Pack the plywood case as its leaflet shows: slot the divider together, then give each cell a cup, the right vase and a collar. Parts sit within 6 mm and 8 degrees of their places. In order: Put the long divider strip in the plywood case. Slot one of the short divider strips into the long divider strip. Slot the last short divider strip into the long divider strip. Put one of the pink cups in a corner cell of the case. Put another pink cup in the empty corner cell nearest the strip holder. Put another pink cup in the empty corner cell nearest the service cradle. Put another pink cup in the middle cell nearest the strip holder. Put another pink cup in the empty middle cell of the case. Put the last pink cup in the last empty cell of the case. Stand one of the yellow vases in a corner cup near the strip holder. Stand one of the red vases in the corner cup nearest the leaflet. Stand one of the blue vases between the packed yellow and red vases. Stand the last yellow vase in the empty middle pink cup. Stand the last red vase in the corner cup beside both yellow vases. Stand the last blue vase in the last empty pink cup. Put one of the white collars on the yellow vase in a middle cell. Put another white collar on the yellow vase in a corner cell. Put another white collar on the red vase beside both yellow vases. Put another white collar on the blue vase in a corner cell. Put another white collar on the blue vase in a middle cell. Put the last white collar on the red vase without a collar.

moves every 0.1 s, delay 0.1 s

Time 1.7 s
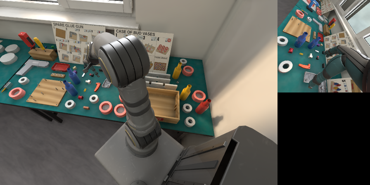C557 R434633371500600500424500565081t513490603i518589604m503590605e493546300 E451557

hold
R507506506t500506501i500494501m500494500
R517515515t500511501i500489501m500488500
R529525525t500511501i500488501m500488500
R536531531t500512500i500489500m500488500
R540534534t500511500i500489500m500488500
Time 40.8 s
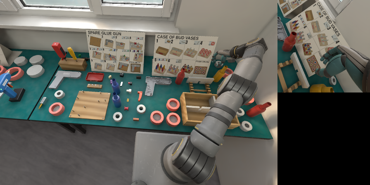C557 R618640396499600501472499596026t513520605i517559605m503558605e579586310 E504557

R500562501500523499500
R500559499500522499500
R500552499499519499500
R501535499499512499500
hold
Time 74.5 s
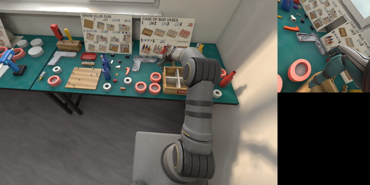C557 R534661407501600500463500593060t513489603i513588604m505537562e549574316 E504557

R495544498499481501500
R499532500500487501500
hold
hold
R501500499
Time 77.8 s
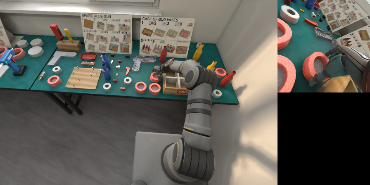C557 R532679406500600500447500585053t513493604i513582606m505537555e555586321 E504557

R509451502500497500500
R520455504500495500500
R536466506500494500500
R549478506500494500500
R557486505499493500500
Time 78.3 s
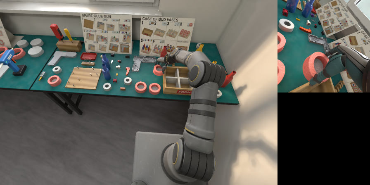C557 R540661408500600500442500582053t513494605i513582606m505537555e558580318 E504557

R558491503499493500500
R545504501500494500500
R530517500500495500500
R514518500500496500500
R506511500
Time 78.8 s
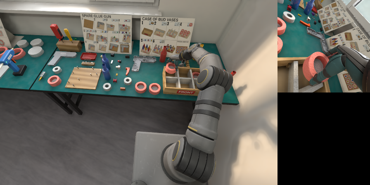C557 R559662409500600500435500576053t513494605i513582606m505537555e566589319 E504557

hold
hold
hold
R500503499
R500507499
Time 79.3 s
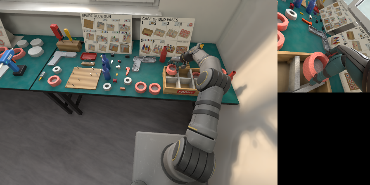C557 R560664409500600500434500575053t513494605i513582606m505537555e566589319 E504557

R499509500500500499500
R499509501
R499509501
R500509500
hold
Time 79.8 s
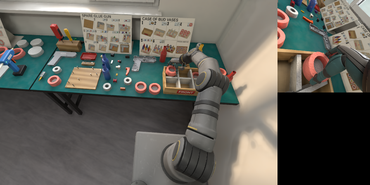C557 R560668409501600500434501575053t513494605i513582606m505537555e566592320 E504557

R500503500
hold
hold
hold
R500508499
R500518499
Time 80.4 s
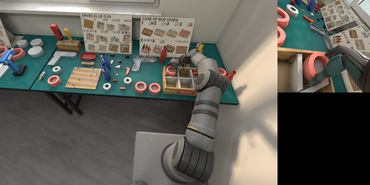C557 R560669409501600500434501575053t513494605i513582606m505537555e566592320 E504557

R500527499
R500530499
R500526500
R500520500
R500512500501500500500
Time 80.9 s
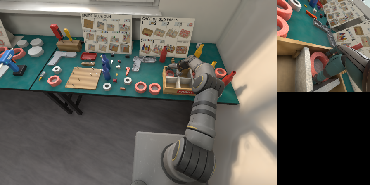C557 R560680409501600500434501575053t513494605i513582606m505537555e567600321 E504557

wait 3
Rt501504501i500496501
Rt500501500i500499500
Rt500499500i500501500
Rt500499500i500501500
Rt500498500i500502500
Rt500498500i500501500
